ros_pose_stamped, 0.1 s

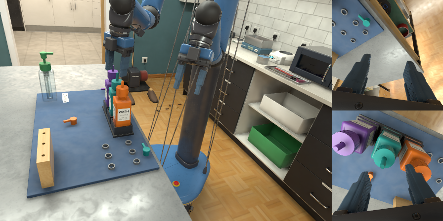R 507 161 233, 7 -4 -100, -37 93 -6, 58. L 390 414 254, 35 23 -91, -54 84 0, 56. Base. Camera 830 881 532, -54 -68 -50, -82 57 12
right_pose: {position: {x: 0.5066, y: 0.1611, z: 0.2331}, orientation: {x: -0.187, y: 0.982, z: -0.028, w: 0.028}}
right_gripper: {position: 0.0577}
left_pose: {position: {x: 0.3897, y: 0.4139, z: 0.2538}, orientation: {x: -0.273, y: 0.938, z: 0.060, w: 0.206}}
left_gripper: {position: 0.0556}
base: {forward: 0.0000, left: 0.0000, turn_left: 0.000}

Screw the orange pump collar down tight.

right_pose: {position: {x: 0.5113, y: 0.1733, z: 0.2372}, orientation: {x: -0.427, y: 0.903, z: -0.031, w: 0.035}}
left_pose: {position: {x: 0.3899, y: 0.4137, z: 0.2541}, orientation: {x: -0.273, y: 0.938, z: 0.060, w: 0.206}}
